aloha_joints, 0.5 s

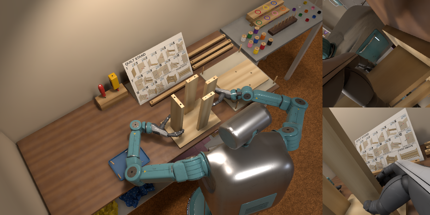R joints 67 48 -67 113 -86 23 -128, 491 -10 948, -29 90 -32, 95 30 -2, 38, tips 15 20 124, 21 74 125, 4 73 125. L joints 39 61 -35 93 -24 91 -4, 419 213 934, 30 -95 3, 95 30 -1, 96, tips 15 13 123, 21 -106 124, 4 -106 125. Torso joints 208. Base. Camera -288 485 2397, 49 -13 -86, -29 -96 -2
[0.674, 1.064, -0.605, 1.628, -0.422, 1.580, -0.071, 1.00, 0.015, 0.013, 0.123, 0.021, -0.106, 0.124, 0.004, -0.106, 0.125, 1.172, 0.839, -1.165, 1.972, -1.504, 0.393, -2.238, 0.40, 0.015, 0.020, 0.124, 0.021, 0.074, 0.125, 0.004, 0.073, 0.125, 0.208, 0.000, 0.000, 0.000]

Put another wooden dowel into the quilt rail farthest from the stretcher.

[0.654, 1.091, -0.592, 1.611, -0.406, 1.614, -0.092, 1.00, 0.015, 0.013, 0.123, 0.022, -0.105, 0.124, 0.004, -0.106, 0.125, 1.145, 0.888, -1.086, 1.949, -1.336, 0.460, -2.393, 0.40, 0.015, 0.019, 0.124, 0.021, 0.074, 0.125, 0.004, 0.073, 0.125, 0.208, 0.000, 0.000, 0.000]
